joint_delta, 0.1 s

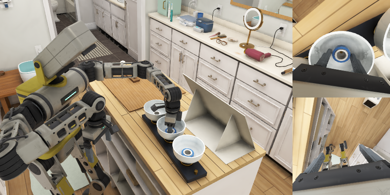R joints 111 46 -86 116 -69 100 -108, 360 -161 211, 0 0 -100, 0 -100 0, 110. L joints 89 33 -86 78 -92 93 54, 528 180 84, 0 0 -100, -16 99 0, 60. Torso joints 430. Base. Camera 789 -708 881, -34 76 -55, 92 40 0

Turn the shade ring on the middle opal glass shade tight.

L497499505499497503759500 B500500500
